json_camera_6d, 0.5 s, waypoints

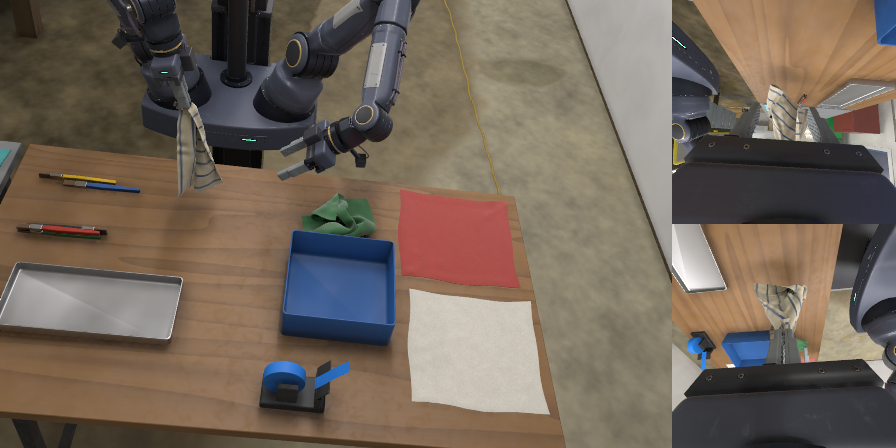R -306 -249 1437, 11 69 72, 3 -73 69, 2. L -112 -136 1582, -85 34 40, -3 73 -68, 68. Base. Camera 1248, 12 -68 -73
{"right": {"position": [-0.306, -0.249, 1.437], "rotation": [-0.994, 0.051, 0.101, 0.033, -0.726, 0.687], "gripper": 0.002}, "left": {"position": [-0.112, -0.136, 1.582], "rotation": [0.531, 0.590, 0.608, -0.029, 0.730, -0.683], "gripper": 0.068}, "base": [0.000, 0.000, 0.000]}

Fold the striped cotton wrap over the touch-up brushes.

{"right": {"position": [-0.302, -0.257, 1.428], "rotation": [-0.991, 0.066, 0.119, 0.033, -0.729, 0.684], "gripper": 0.000}, "left": {"position": [-0.113, -0.136, 1.579], "rotation": [0.471, 0.613, 0.634, -0.029, 0.729, -0.683], "gripper": 0.071}, "base": [0.000, 0.000, 0.000]}
